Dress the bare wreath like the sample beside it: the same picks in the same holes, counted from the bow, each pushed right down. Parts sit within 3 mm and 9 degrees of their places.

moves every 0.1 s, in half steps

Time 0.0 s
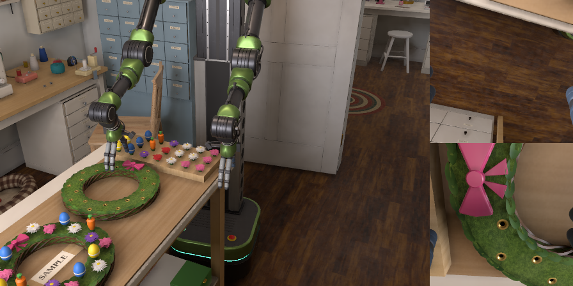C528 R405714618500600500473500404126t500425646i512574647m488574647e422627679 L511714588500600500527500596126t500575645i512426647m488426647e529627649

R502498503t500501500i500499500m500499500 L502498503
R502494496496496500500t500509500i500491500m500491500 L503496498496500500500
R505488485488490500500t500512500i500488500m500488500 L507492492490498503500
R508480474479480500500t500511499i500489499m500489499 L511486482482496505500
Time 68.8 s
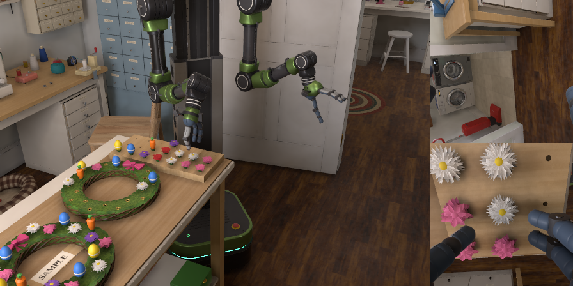C528 R477706633500600500540500592051t500466645i512534647m488534647e439682715 L622688673560556443459583539126t500575645i512426647m488426647e540682751

R500584502i500495500m500495500
R500576502t500504500i500495500m500495500
R498550502t500504500i500495500m500495500
R498528502t500504500i500495500m500495500
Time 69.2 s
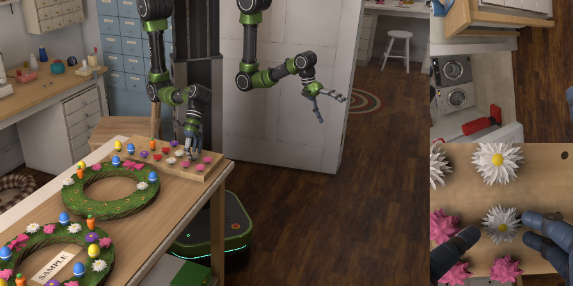C528 R477717633500600500540500592039t500471645i512527647m488527647e437682718 L622688673560556443459583539126t500575645i512426647m488426647e540682751

Rt500504500i500495500m500495500
R500502502t500504500i500495500m500495500
R500494502t500504500i500495500m500495500
R500488502t500501500i500499500m500499500
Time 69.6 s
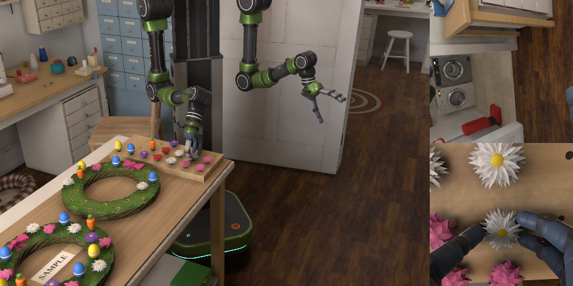C528 R477719633500600500540500592032t500475645i512523647m488523647e437682719 L622688673560556443459583539126t500575645i512426647m488426647e540682751

R498474502t500505499i500496499m500496499
R498462500t500510496i500492497m500492497
R498452500t500513496i500490497m500490497
R496446500i500490497
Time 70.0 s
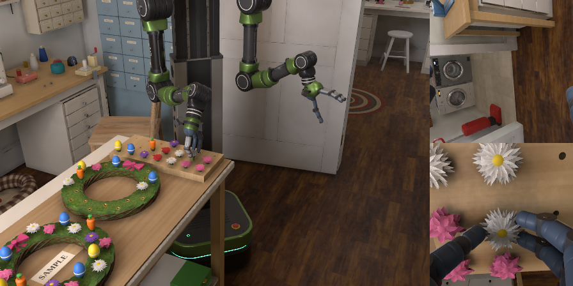C528 R477715633500600500540500592030t500476645i512523647m488522647e437682718 L622688673560556443459583539126t500575645i512426647m488426647e540682751

R488436492i500489497m500490497
R475430477500502500500
R452430454500504500500
R431434431500506500500
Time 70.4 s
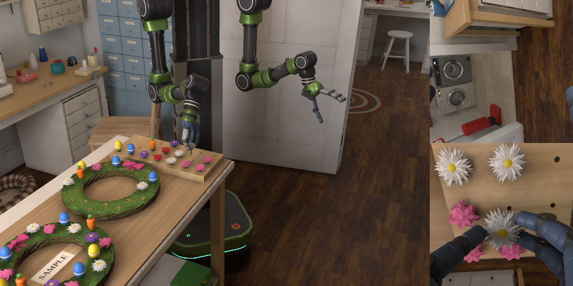C528 R475705631500600500541500591029t500476645i512522647m488522647e439682714 L622688673560556443459583539126t500575645i512426647m488426647e540682751

R413448417500506500500
R404460406498506500500
R398474400498506500500
R396484398
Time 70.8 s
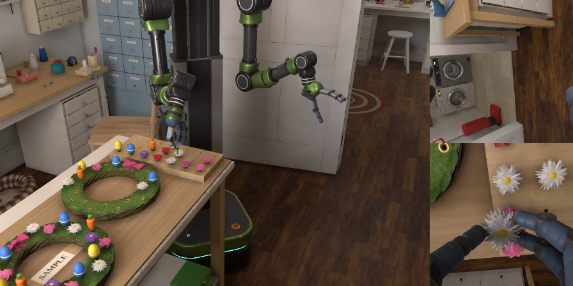C528 R463698618501600500543500590029t500476645i512522647m488522647e442681705 L622688673560556443459583539126t500575645i512426647m488426647e540682751

R394490398500506502500
R394496398500506502500
R394498400498506502500
R394498398498506500500
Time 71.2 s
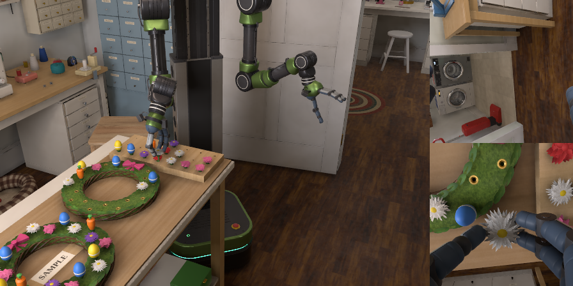C528 R444696600500600501546499589029t500476645i512522647m488522647e441678693 L622688673560556443459583539126t500575645i512426647m488426647e540682751

R394498400498506500500
R396498398498506500500
R396498398498506500500
R396498398498506502500
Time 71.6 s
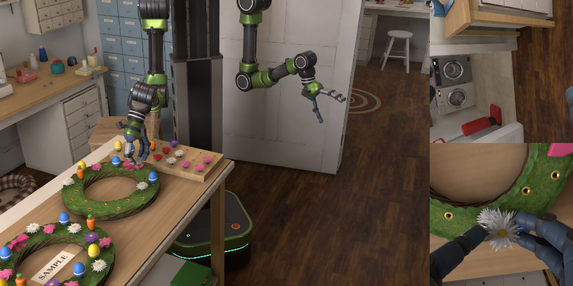C528 R430697587501600500549499587029t500476645i512522647m488522647e437674680 L622688673560556443459583539126t500575645i512426647m488426647e540682751

R396498400498506502500
R396500400498506502500
R396506400498506500500
R398514400498506500500
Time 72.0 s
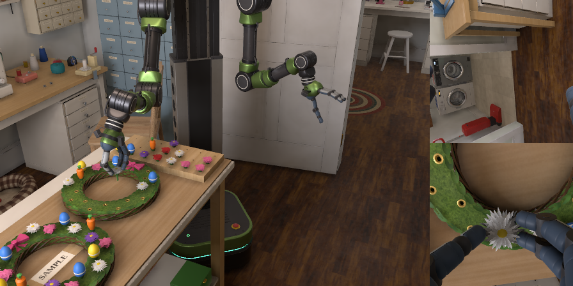C528 R412697569500600500552500585029t500476645i512522647m488522647e431666666 L622688673560556443459583539126t500575645i512426647m488426647e540682751

R402526402498506500500
R408534408498506500500
R423540425
R442540444498504502500
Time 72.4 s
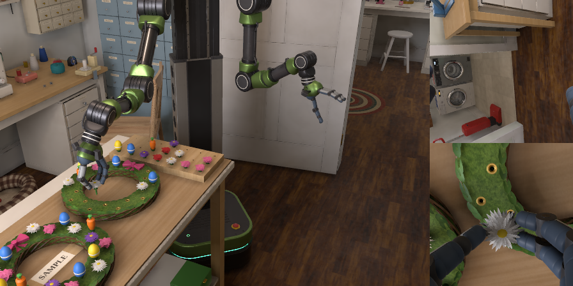C528 R397702554501600500554499584029t500476645i512522647m488522647e424655653 L621688673560556443459583539126t500575645i512426647m488426647e540682752

R465530467
hold
hold
R500500500
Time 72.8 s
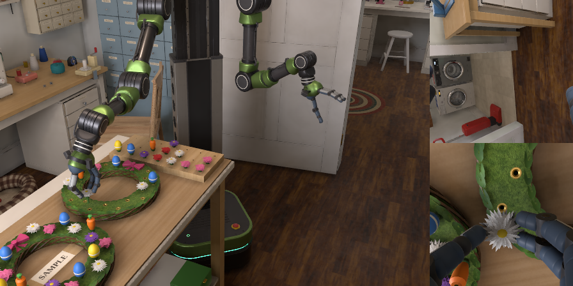C528 R392706550500600500555500583029t500476645i512522647m488522647e421650649 L621688673560556443459583539126t500575645i512426647m488426647e540682752

hold
hold
R502518504
R502536506500500498500
